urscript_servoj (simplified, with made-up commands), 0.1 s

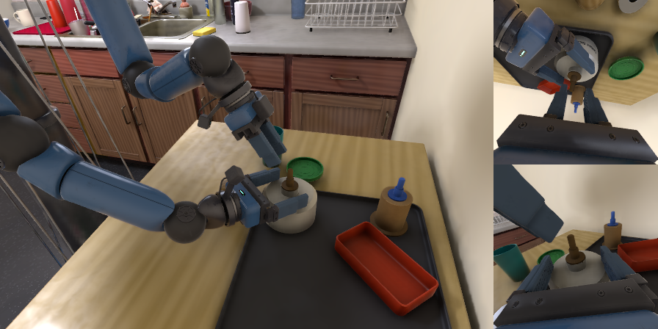R joints -15 24 46 104 -43 66, 646 91 91, 55 83 -10, 84 -55 0, 90. L joints -16 16 101 -11 -85 22, 615 101 161, 55 4 -83, -13 99 -4, 33. Torso joints 845. Base. Camera 820 -355 512, -41 69 -60, 88 47 -6
right: servoj([-0.2665, 0.4102, 0.8040, 1.8198, -0.7459, 1.1509])
right: rq_move(11)
left: servoj([-0.2879, 0.2725, 1.7657, -0.1949, -1.4868, 0.3884])
left: rq_move(166)
set_torso([0.845])
set_base([0.000, 0.000, 0.0000])

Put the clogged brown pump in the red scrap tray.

right: servoj([-0.2682, 0.4197, 0.7669, 1.7965, -0.7339, 1.1520])
left: servoj([-0.2845, 0.2896, 1.6534, -0.2037, -1.3482, 0.3362])
set_base([0.000, 0.000, 0.0001])
